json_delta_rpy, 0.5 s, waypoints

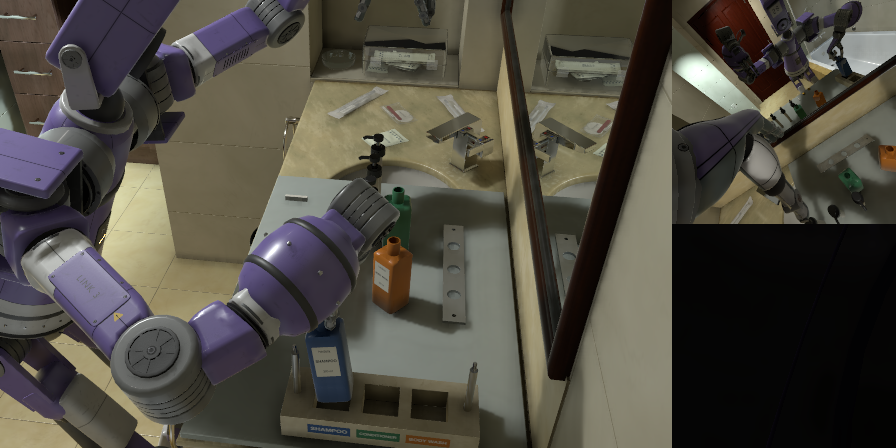R 441 -142 218, 14 -13 -98, -73 66 -19, 15, tips 15 28 124, 24 58 126, 6 59 125, -10 43 56. L 493 343 486, 0 0 -100, -100 0 0, 96, tips 15 12 123, 21 -106 124, 4 -106 125, -13 -107 122. Base. Camera 570 -843 921, -12 79 -60, 99 15 0

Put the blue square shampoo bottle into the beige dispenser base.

{"right": {"position": {"x": 0.7, "y": -0.1, "z": -7.6}, "rotation": {"roll": -0.5, "pitch": 0.2, "yaw": -1.6}, "grip": 0.00, "thumb": {"thumb_x": 1.9, "thumb_y": 17.8, "thumb_z": -5.5}, "index": {"index_x": -2.4, "index_y": -10.7, "index_z": -3.7}, "middle": {"middle_x": -0.5, "middle_y": -8.8, "middle_z": -3.8}, "ring": {"ring_x": 0.0, "ring_y": 0.0, "ring_z": -0.1}}, "left": {"position": {"x": 0.0, "y": 0.0, "z": 0.1}}}
